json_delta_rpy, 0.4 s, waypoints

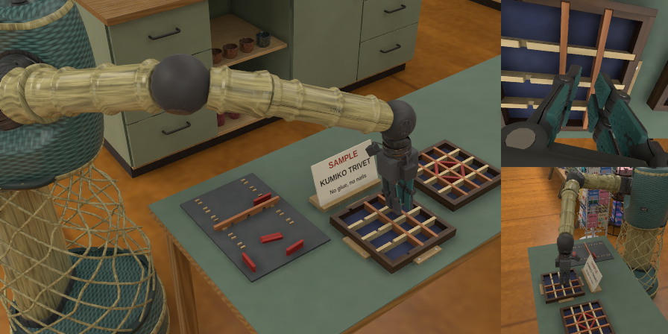R 1001 -288 67, 14 -1 -99, 86 49 12, 20. Base. Camera 747 -1398 982, -7 80 -59, 100 7 -3

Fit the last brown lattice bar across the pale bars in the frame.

{"arm": {"position": {"x": -97.6, "y": -5.7, "z": 20.8}, "rotation": {"roll": 7.5, "pitch": -14.5, "yaw": -20.9}, "grip": 0.21}}
